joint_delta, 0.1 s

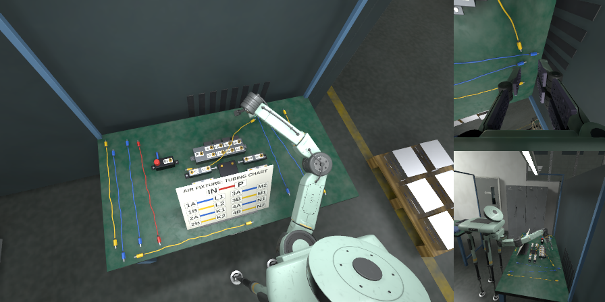R joints 38 113 -83 75 81 -94 123, 894 -47 212, 41 -30 -86, 91 12 39, 27. Torso joints 595. Base. Camera 279 340 1189, 39 -18 -90, -27 -96 8

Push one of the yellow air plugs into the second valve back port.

R497469466511391522502500 T499 B500500500
